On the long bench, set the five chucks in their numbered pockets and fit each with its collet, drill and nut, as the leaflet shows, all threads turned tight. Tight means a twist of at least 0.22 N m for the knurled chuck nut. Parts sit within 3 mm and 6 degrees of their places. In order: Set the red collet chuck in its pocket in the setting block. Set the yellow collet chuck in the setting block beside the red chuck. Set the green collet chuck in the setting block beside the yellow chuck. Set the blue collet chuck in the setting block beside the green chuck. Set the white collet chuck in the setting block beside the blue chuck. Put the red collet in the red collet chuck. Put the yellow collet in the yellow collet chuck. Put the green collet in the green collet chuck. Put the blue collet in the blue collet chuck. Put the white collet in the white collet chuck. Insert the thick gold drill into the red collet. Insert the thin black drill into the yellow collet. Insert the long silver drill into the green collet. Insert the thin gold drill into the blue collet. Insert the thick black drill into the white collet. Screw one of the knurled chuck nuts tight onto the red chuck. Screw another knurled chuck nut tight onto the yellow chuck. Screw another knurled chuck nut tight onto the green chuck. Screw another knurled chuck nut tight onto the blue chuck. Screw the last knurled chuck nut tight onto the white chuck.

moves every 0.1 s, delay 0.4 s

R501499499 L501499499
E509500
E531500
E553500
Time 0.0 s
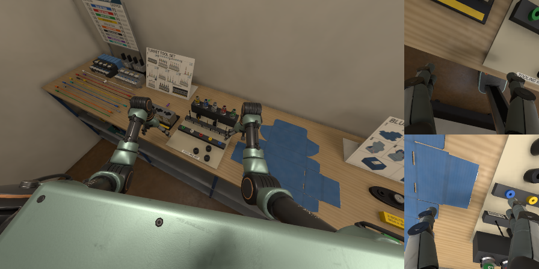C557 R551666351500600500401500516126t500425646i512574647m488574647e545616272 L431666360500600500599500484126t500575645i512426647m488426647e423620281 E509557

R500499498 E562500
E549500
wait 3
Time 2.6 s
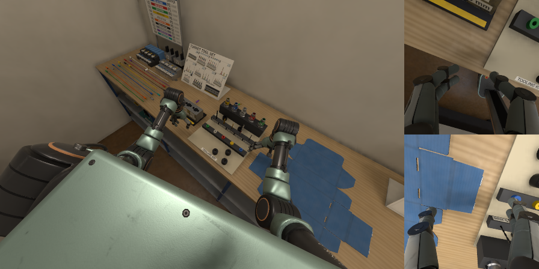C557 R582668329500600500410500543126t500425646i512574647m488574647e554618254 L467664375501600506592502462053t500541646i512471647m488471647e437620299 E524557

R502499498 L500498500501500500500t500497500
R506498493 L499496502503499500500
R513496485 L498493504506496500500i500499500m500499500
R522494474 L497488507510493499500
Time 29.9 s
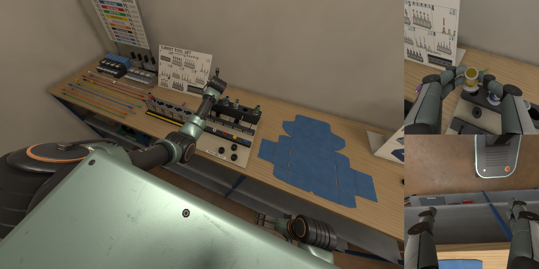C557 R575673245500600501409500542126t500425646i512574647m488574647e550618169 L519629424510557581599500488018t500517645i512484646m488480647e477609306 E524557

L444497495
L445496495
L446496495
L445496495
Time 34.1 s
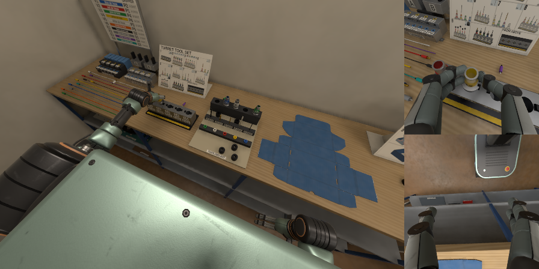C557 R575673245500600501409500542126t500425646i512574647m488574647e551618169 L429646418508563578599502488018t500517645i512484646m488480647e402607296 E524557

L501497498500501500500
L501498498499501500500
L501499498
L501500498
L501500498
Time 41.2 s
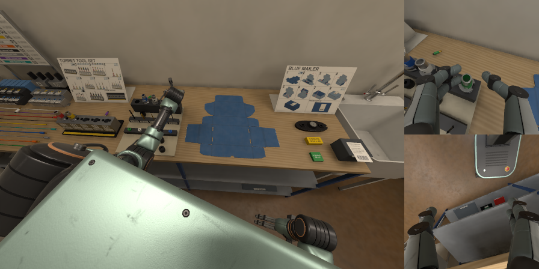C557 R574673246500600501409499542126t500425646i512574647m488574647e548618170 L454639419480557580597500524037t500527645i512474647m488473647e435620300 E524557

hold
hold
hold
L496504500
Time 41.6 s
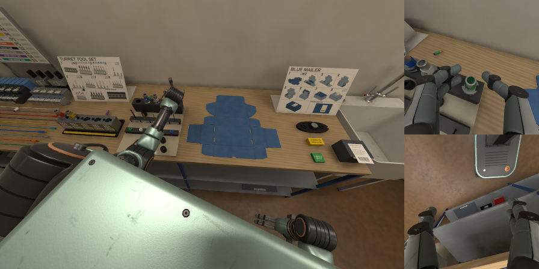C557 R576673245501600501409500542126t500425646i512574647m488574647e551618169 L455639419481557580597500524037t500527645i512474647m488473647e438620299 E524557

L496509501
L496514501
L498516500
L499517499
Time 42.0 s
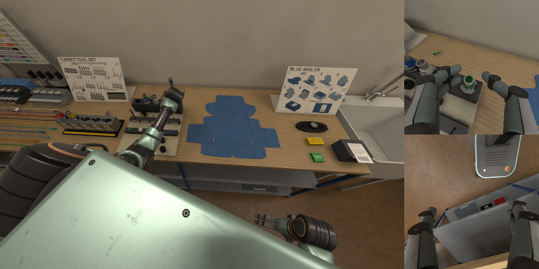C557 R575673245500600501409500542126t500425646i512574647m488574647e551618169 L455639419480557580597500524037t500527645i512474647m488473647e438620300 E524557

L499516498
L499511499
L500506499
hold
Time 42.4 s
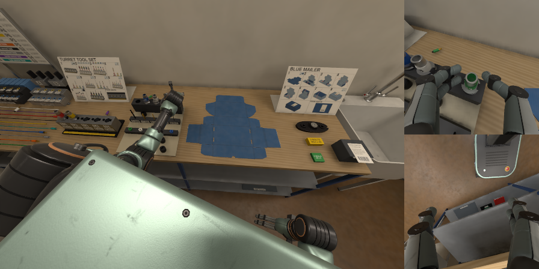C557 R575673245500600501409500542126t500425646i512574647m488574647e551618169 L454646420480557580597500524037t500527645i512474647m488473647e437620299 E524557

hold
L500499499
hold
hold
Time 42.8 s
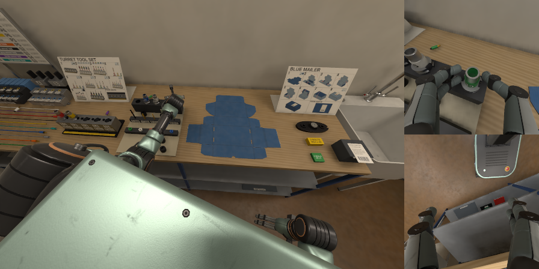C557 R575673245500600501409500542126t500425646i512574647m488574647e551618169 L454650419480557580597500524037t500527645i512474647m488473647e438621298 E524557

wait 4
L501498499
hold
hold
hold
Lt500495500i500505500m500505500
hold
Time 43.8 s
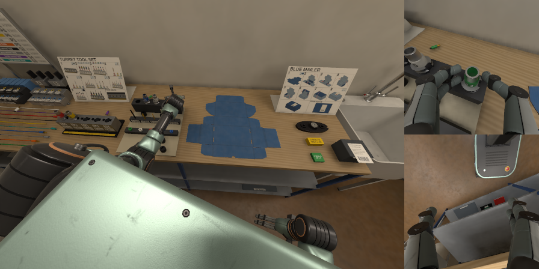C557 R575673245500600501409500542126t500425646i512574647m488574647e551618169 L454650420480557580597500524037t500527645i512474647m488473647e438621298 E524557

Lt500495500i500505500m500505500
Lt500495500i500505500m500505500
Lt500495500i500505500m500505500
Lt500495500i500505500m500501500
Lt500501500i500506500
Lt500498499i500501499m500502499
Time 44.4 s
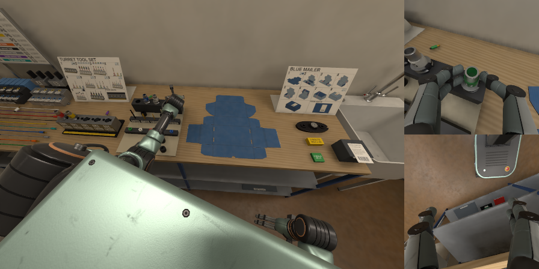C557 R575673245500600501409500542126t500425646i512574647m488574647e551618169 L454650420480557580597500524027t500523645i512478647m488478647e438621298 E524557

Lt500492497i500505498m500508498
Lt500485494i500510496m500512496
Lt500482493i500513495m500515495
hold
L500495499
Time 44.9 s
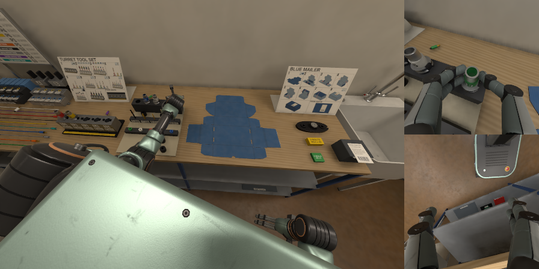C557 R575673245500600501409500542126t500425646i512574647m488574647e551618169 L454650420480557580597500524022t500520646i512483647m488480647e438621298 E524557

L500489499
L500478499
L500465499
L500456498
L499454499500502500500
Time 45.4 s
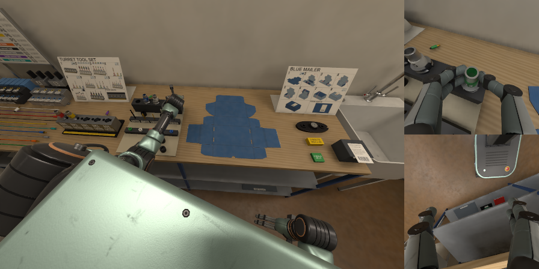C557 R575673245500600501409500542126t500425646i512574647m488574647e551618169 L454650419480558579597500524019t500518645i512484646m488480647e438621298 E524557

L496455502499506501500
L492458507499511502500
L489461509499514502500
L488467509498515502500
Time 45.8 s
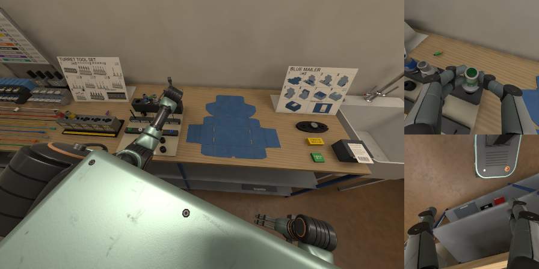C557 R575673245500600501409500542126t500425646i512574647m488574647e551618169 L454636419481558579597500524018t500518645i512484646m488480647e437620300 E524557

L489470508499514502500
L492475507499511502500
L495481504499508501500
L497487502500505500500
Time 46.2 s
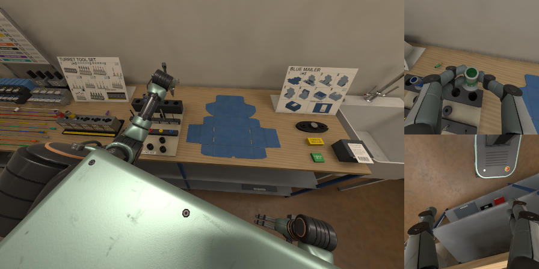C557 R575673245500600501409500542126t500425646i512574647m488574647e551618169 L451620423492559580600502508018t500518645i512484646m488480647e428614306 E524557

L499492500500503500500
hold
hold
hold
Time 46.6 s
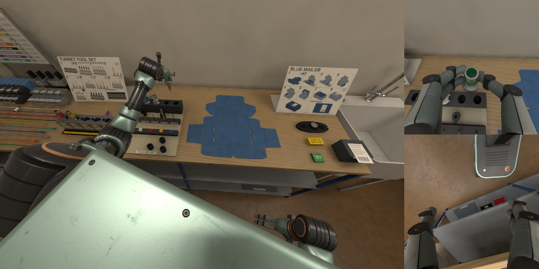C557 R575673245500600501409500542126t500425646i512574647m488574647e551618169 L448612426503561580600504493018t500518645i512484646m488480647e419607311 E524557

hold
hold
L501497497
hold
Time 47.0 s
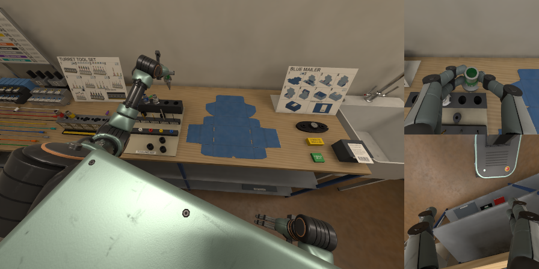C557 R575673245500600501409500542126t500425646i512574647m488574647e551618169 L448611426504561579600504491018t500518645i512484646m488480647e418605311 E524557

L501497497
hold
hold
B500500501
B500502507
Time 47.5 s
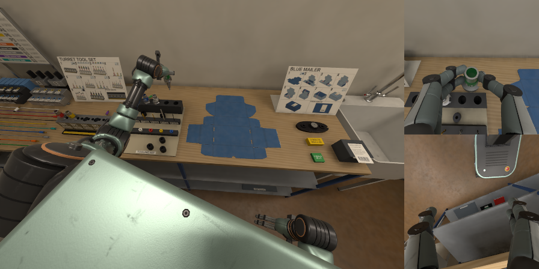C557 R575673245500600501409500542126t500425646i512574647m488574647e551618169 L448611426504561579600504491018t500518645i512484646m488480647e418606311 E524557

B501506520
B502511535
B502515549
B502518561
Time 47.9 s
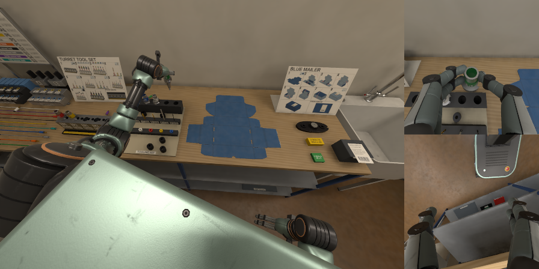C557 R575673245500600501409500542126t500425646i512574647m488574647e551618169 L448611426504561579600504491018t500518645i512484646m488480647e418606311 E524557

B502520569
B502522573
B502523576
B502522573
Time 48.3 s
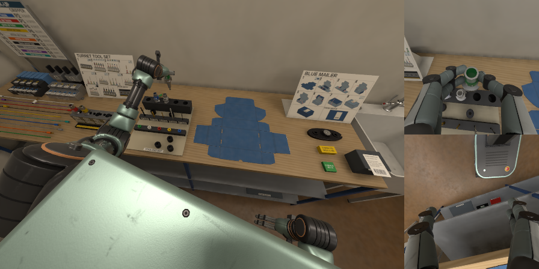C557 R575673245500600501409500542126t500425646i512574647m488574647e550618169 L448611426504560580600505491018t500518645i512484646m488481647e417606312 E524557

B502520570
B502518561
B502515551
B502511538
